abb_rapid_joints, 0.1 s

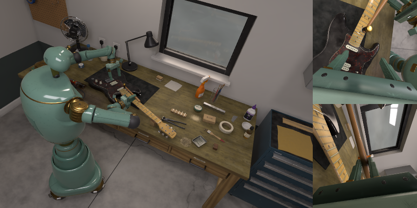R joints 83 45 -118 125 1 -104 55, 525 -174 153, 100 5 0, 0 1 100, 21. L joints 83 25 -61 85 128 -117 22, 521 69 201, -3 -38 -93, -96 -24 13, 90. Torso joints 365. Base. Camera -246 -1054 1225, 55 46 -69, 72 -68 12
T_ROB_R: MoveAbsJ [83.3,44.9,-117.6,125.3,1.0,-104.4,55.1], vmax, fine, tool0;
T_ROB_R: g_MoveTo 20.6;
T_ROB_L: MoveAbsJ [82.9,24.7,-60.7,84.7,128.4,-116.5,21.9], vmax, fine, tool0;
T_ROB_L: g_MoveTo 90.3;
Set_torso [364.6];
Set_base [0.0,0.0,0.0];

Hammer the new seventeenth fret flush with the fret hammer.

T_ROB_R: MoveAbsJ [90.6,47.3,-121.2,126.8,-1.2,-96.4,54.9], vmax, fine, tool0;
T_ROB_R: g_MoveTo 0.3;
T_ROB_L: MoveAbsJ [78.7,24.9,-56.2,78.6,134.0,-111.3,20.6], vmax, fine, tool0;
T_ROB_L: g_MoveTo 87.3;
Set_base [-0.1,0.1,0.0];
